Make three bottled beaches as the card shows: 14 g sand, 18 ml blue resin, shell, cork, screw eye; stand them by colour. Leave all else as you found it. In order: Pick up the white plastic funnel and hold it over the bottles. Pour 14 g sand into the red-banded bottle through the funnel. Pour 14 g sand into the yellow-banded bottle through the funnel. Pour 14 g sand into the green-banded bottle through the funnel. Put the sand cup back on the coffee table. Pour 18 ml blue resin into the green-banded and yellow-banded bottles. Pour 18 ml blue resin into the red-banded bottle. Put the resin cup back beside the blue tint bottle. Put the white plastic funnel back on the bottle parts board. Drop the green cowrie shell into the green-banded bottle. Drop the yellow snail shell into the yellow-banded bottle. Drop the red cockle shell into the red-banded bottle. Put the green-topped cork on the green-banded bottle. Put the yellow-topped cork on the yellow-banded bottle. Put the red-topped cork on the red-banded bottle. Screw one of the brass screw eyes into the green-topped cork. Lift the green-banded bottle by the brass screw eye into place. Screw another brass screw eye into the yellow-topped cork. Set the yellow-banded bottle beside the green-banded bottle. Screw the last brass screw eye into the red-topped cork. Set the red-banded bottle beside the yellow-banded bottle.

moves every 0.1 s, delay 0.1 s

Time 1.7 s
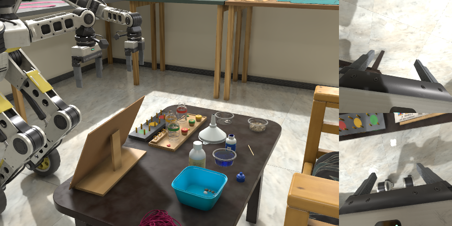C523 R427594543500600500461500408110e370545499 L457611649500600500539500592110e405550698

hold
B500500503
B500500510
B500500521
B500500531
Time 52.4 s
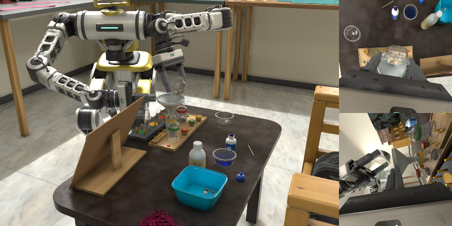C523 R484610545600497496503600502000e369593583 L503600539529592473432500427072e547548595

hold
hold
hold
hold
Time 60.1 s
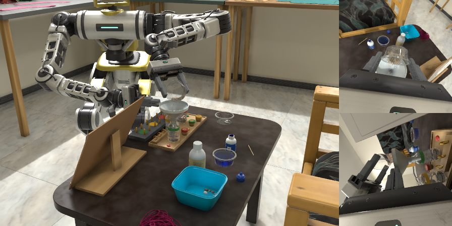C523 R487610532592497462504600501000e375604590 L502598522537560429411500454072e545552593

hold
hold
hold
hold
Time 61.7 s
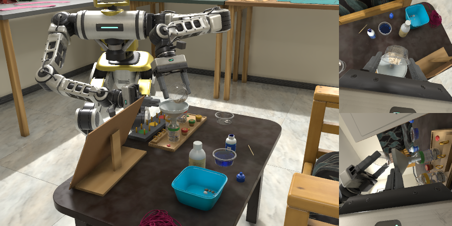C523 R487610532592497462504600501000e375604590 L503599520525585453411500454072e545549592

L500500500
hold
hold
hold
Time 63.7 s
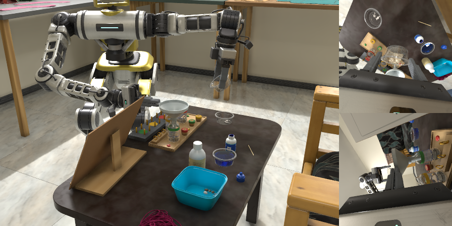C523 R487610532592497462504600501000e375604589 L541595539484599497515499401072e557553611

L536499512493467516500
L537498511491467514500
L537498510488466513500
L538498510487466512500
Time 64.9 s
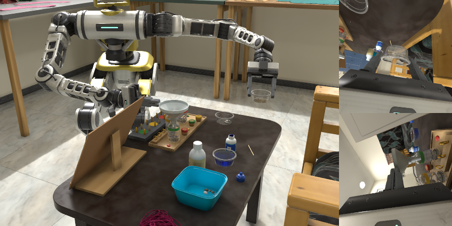C523 R487610532592497462504600501000e375604590 L580614549484571431598500478072e563570655

L500544500
L500537500
L500529501e500506493
L500521500
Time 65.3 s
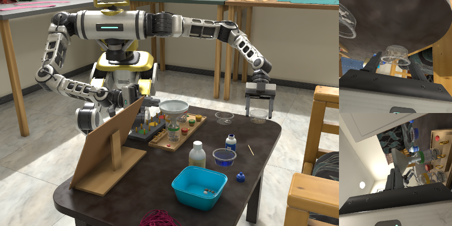C523 R487610532592497462504600501000e375604590 L580634549484571431597500478072e563571650

L500513500
L500507500
L500503500500499500500
hold
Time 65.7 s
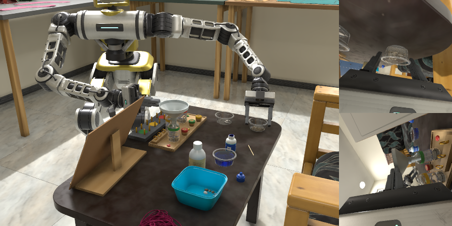C523 R487609532592497462504600501000e375605589 L580640550484571431597500478072e563572648

hold
hold
hold
L500501500500500500520
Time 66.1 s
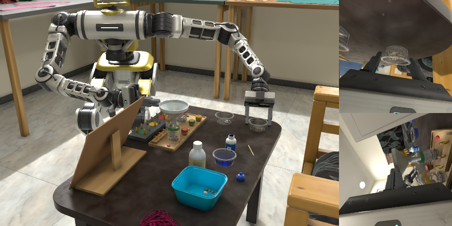C523 R487609532592497462504600501000e375605589 L580640549485571431598500479072e563572648

hold
hold
hold
L500498500
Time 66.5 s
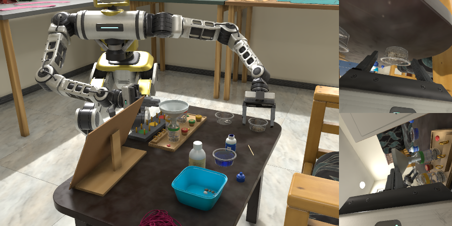C523 R487610532592497462504600501000e375605589 L580641550485571431598500479092e563572648

L500490500
L499481499
L496469494501499500500
L491463487502498500500
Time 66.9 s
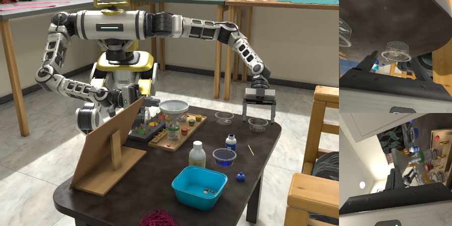C523 R487610532592497462504600501000e375605589 L580636549485571431598500478092e563571650

L480474472504496500500
L472490457506494500504
L468497451507493500500
L468498451507492500500
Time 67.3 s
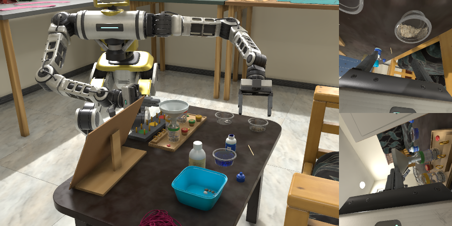C523 R487610532592497462504600501000e375605590 L572626537489575434599501484096e564565642

L468499452506492500500
L468499452506492500500e485487443
L469499452506491500500e479487442
L469497451505491500500e472487441
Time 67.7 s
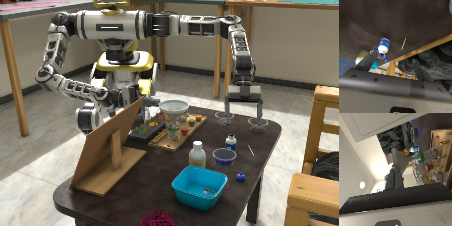C523 R487610532592497462504600501000e375604590 L557625516496581442600502496096e560560617

L469498452505492499500
L470497455505492499500
L477500466504494499500
L485499477502496499500
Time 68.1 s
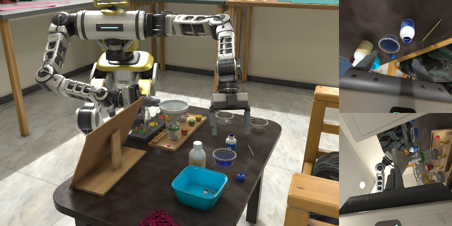C523 R487609532592497462504600501000e375605589 L543624495504586449600500509096e545556592

L493499489
hold
hold
L500500500
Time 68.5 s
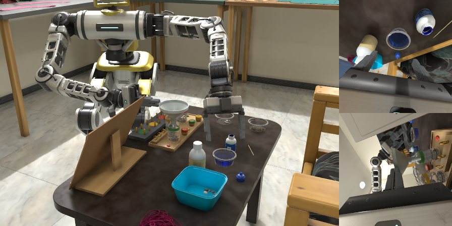C523 R487610532592497462504600501000e375605589 L539624489507587451599499513096e539557586

L500501500
L500506500
L501513500500499501500
L500522500
L500529500500500500496
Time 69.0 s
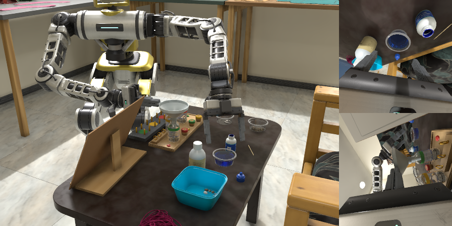C523 R487610532592497462504600501000e375605589 L539627489507587451599500513096e539559585

L500529500
L500524501
L500516500
L500509500e497502499
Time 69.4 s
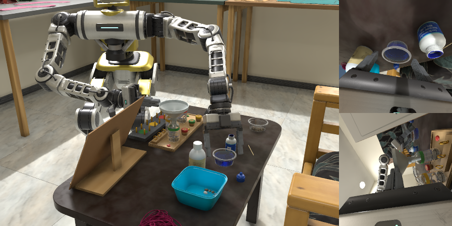C523 R487610532592497462504600501000e375605589 L539639489507587451599500513092e536565584

L500504500e498499499
hold
hold
L500500500500500500496
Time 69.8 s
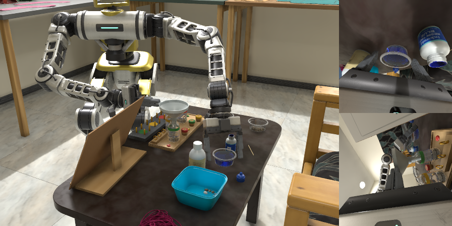C523 R487609532592497462504600501000e375605589 L539641489507587450599500513092e535566583

hold
L500500500500500500496
hold
L500500500500500500496
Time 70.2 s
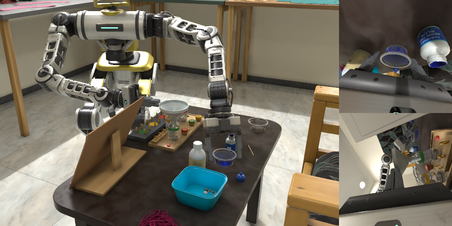C523 R487610532592497462504600501000e375605589 L539641489507587450599500513084e535566583

hold
L500500500500500500496
hold
L500499500500500500496
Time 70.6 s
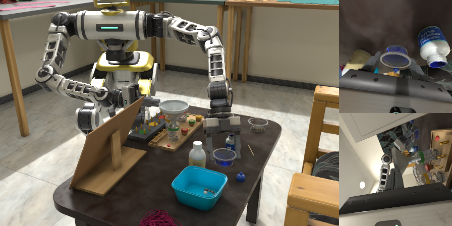C523 R487610532592497462504600501000e375605589 L539641489507587450599500513076e535566583

hold
L500500500500500500496
hold
L500500500500500500496
hold
L500500500500500500505
hold
L500498500
L500495500500500501500
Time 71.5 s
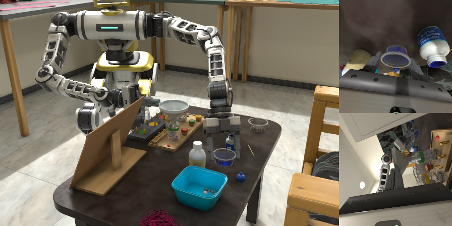C523 R487610532592497462504600501000e375605589 L539641489507587451599500513073e535566583

L500489500
L500485500
L500480500
L500475500
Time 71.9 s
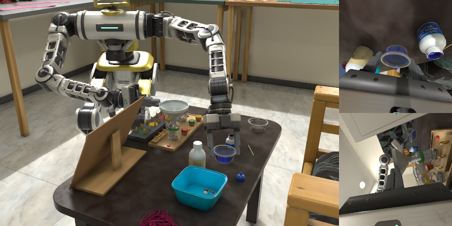C523 R487610532592497462504600501000e375605589 L539637489506587450599501513072e537564584

L500472500
L501470501
L501468500e503483504
L500467500e502482504
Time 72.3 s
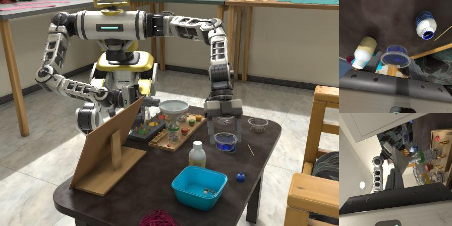C523 R487610532592497462504600501000e375605589 L540625489506587450599501513072e539558586

L500467500
L500468500500501500500
L498468501500503500500
L497468503500505500500
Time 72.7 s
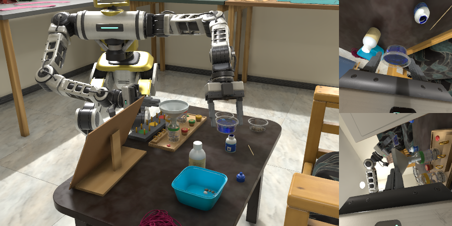C523 R487610532592497462504600501000e375605589 L540611489506587450599501513072e540551588

L493470505500511500500
L488473508500518500500
L486482511500523500500
L484490513500525500500e508498510
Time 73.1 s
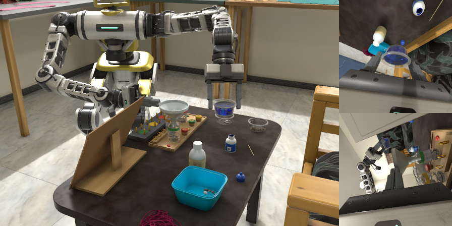C523 R487610532592497462504600501000e375605589 L536597492497587450600501496072e543548591

L483497514500526500500
L484498514499527500500
L484501514500527500500
L484500514500526500500
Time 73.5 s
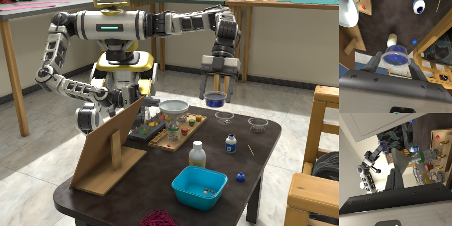C523 R487610532592497462504600501000e375605589 L529595498478586455590500457072e546549595

L484500515500526500500
L485500515500526500500
L485500515500527500500
L484500516500527500500e496500496
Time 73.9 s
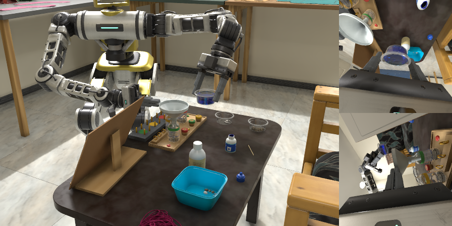C523 R487610532592497462504600501000e375605589 L522595504462586467566500425072e547551595

L485500516500526500500e495498495
L486499516500526500500
L486500516500526500500
L486500516500526500500
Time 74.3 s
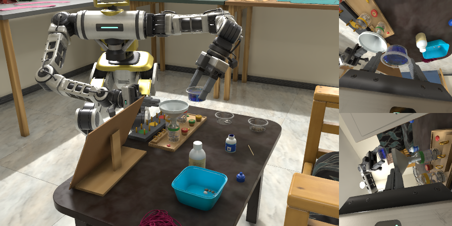C523 R487610532592497462504600501000e375604590 L516595511452586484531500405072e545551592

L486500516500526500500
L486500516500527500500
L487500516500526500500
L488503515500524500500e491498492
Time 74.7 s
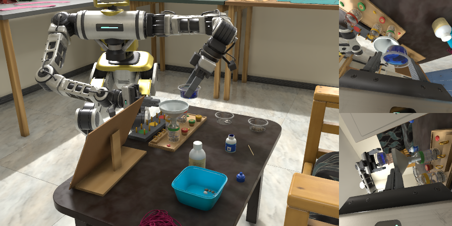C523 R487610532592497462504600501000e375605590 L510595519449586505490500400072e541552588

L491510511500518500500
L495516507500511500500
L498517503500505500500
L500513501
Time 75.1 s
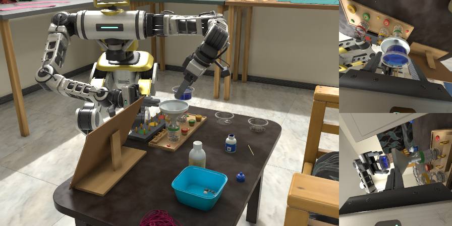C523 R487610532592497462504600501000e375604590 L506599524453586519463500407072e538553585

L500509500
L500505500
L500502500
hold
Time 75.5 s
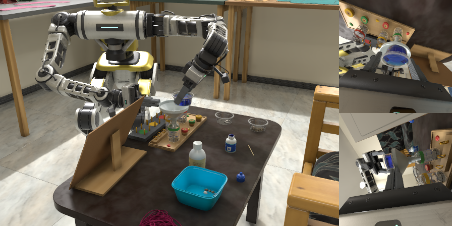C523 R487610532592497462504600501000e375604589 L505603524453586519462500408072e538555585

hold
hold
hold
hold
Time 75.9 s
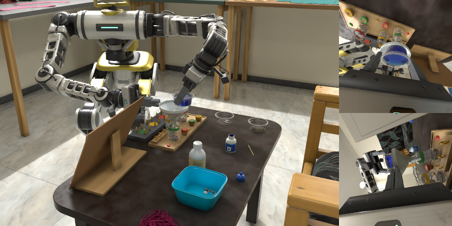C523 R487610532592497462504600501000e375604590 L506603524453586519462500408072e539555585

L500500499499501496500
L500500499497501492500
L500499499496500490500
L502498500496500489500
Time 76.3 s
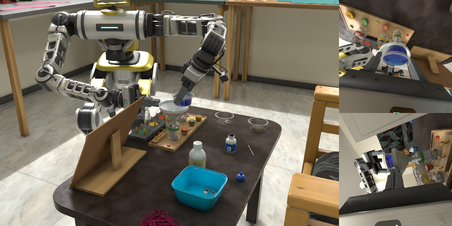C523 R487610532592497462504600501000e375604590 L505603524458589518461500408072e539554586

L502498500495500488500
L501498499495500488500e502490505
L501498499495500489500
L500498500496500489500
